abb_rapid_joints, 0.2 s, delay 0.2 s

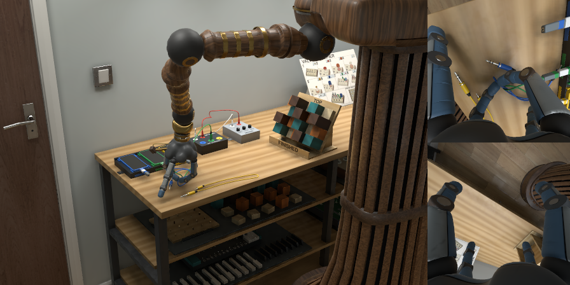R joints 100 83 -89 134 86 -96 -57, 411 -496 283, 0 0 -100, 0 100 0, 195, tips 0 -110 179, 109 0 179, 0 109 179, -109 0 179. L joints 96 97 -138 116 65 -42 -108, 361 632 22, 8 7 -99, 74 67 11, 0, tips 0 9 165, 135 0 167, 0 -9 165, -133 0 168. Torso joints 405. Base. Camera -1331 1165 938, 85 -34 -39, -38 -93 -1
T_ROB_R: MoveAbsJ [100.2,82.6,-88.6,133.5,85.5,-96.1,-57.0], vmax, fine, tool0;
T_ROB_R: g_MoveTo 195.4;
T_ROB_R: Set_thumb [0.0,-109.6,178.9];
T_ROB_R: Set_index [109.5,0.0,179.0];
T_ROB_R: Set_middle [0.0,109.4,179.0];
T_ROB_R: Set_ring [-109.4,0.0,179.0];
T_ROB_L: MoveAbsJ [95.7,97.1,-137.6,115.5,64.7,-41.8,-108.0], vmax, fine, tool0;
T_ROB_L: g_MoveTo 0.0;
T_ROB_L: Set_thumb [0.0,8.5,164.7];
T_ROB_L: Set_index [135.4,0.2,166.6];
T_ROB_L: Set_middle [-0.1,-8.7,165.2];
T_ROB_L: Set_ring [-133.0,0.2,168.3];
Set_torso [405.0];
Set_base [0.0,0.0,0.0];

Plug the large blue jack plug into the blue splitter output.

T_ROB_R: Set_index [109.4,0.0,179.0];
T_ROB_L: MoveAbsJ [96.1,97.4,-137.7,116.4,64.4,-42.0,-107.7], vmax, fine, tool0;
T_ROB_L: Set_thumb [0.0,3.2,160.6];
T_ROB_L: Set_index [136.2,0.2,166.1];
T_ROB_L: Set_middle [0.1,-1.3,160.1];
T_ROB_L: Set_ring [-127.1,0.2,171.4];
Set_base [0.2,0.0,0.0];
